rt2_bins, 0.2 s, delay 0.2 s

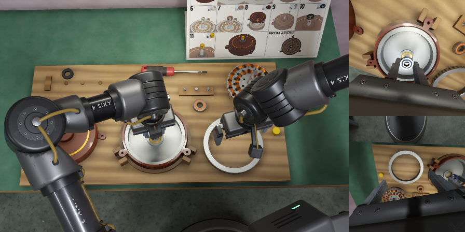R 379 -75 187, 0 0 -100, 0 100 0, 110. L 481 125 82, 0 0 -100, -2 -100 0, 34. Base. Camera 128 166 1088, 35 -10 -93, -28 -96 0

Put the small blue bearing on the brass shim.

0 128 128 128 128 128 128 0 128 128 120 128 128 128 254 128 128 128
